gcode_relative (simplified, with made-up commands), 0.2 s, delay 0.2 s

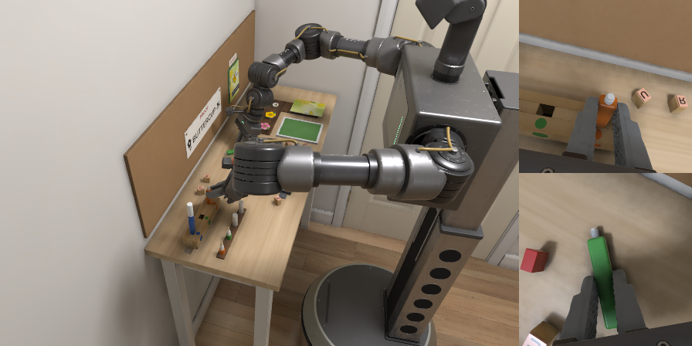R 603 -175 18, 31 21 -93, 58 -82 0, 16. L 612 131 84, 79 -9 -60, -10 -99 1, 16. Base. Camera 334 948 923, 12 -74 -66, -98 -19 3

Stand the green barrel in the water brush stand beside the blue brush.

T1 G91 G1 X0.0 Y30.4 Z32.8 A-1.0 B0.9 C11.4 S9.6
T2 G91 G1 X0.0 Y0.0 Z0.0 A0.0 B0.0 C0.0 S9.8
